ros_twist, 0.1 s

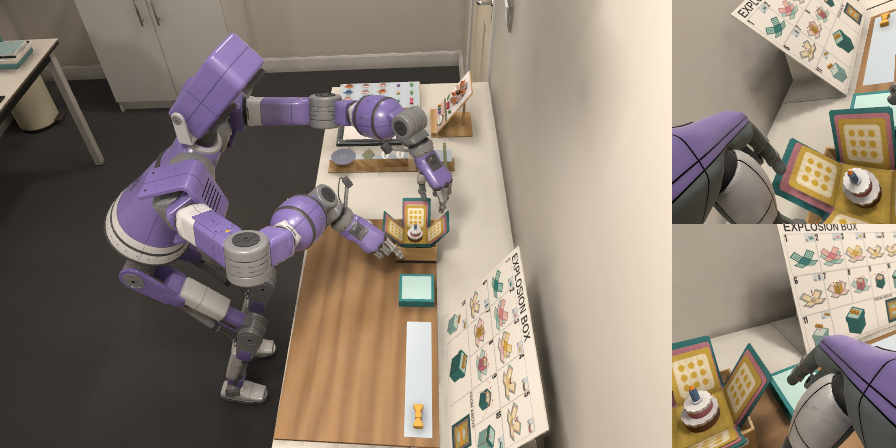R 574 -141 107, 37 37 -85, 71 -71 0, 63, tips 15 -7 124, 15 100 125, 6 43 75, -10 40 66. L 692 -25 147, -1 0 -100, -69 72 0, 31, tips 15 -16 125, 15 -80 126, 7 -44 74, -10 -40 66. Base. Camera 663 -1205 1269, -14 69 -71, 99 10 -10

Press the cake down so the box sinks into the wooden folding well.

right_twist: {linear: {x: 0.000, y: 0.000, z: 0.000}, angular: {x: 0.00, y: 0.00, z: 0.00}}
right_gripper: {position: 0.064}
right_thumb: {thumb_x: 0.000, thumb_y: 0.000, thumb_z: 0.000}
right_index: {index_x: 0.000, index_y: 0.000, index_z: 0.000}
right_middle: {middle_x: 0.000, middle_y: 0.000, middle_z: 0.000}
right_ring: {ring_x: 0.000, ring_y: 0.000, ring_z: 0.000}
left_twist: {linear: {x: -0.099, y: -0.103, z: -0.010}, angular: {x: 0.09, y: -0.07, z: -0.05}}
left_gripper: {position: 0.028}
left_thumb: {thumb_x: 0.000, thumb_y: -0.024, thumb_z: 0.000}
left_index: {index_x: 0.000, index_y: 0.000, index_z: 0.000}
left_middle: {middle_x: 0.000, middle_y: 0.000, middle_z: 0.000}
left_ring: {ring_x: 0.000, ring_y: 0.000, ring_z: 0.000}
cmd_vel: {linear: {x: 0.000, y: 0.000}, angular: {z: 0.00}}
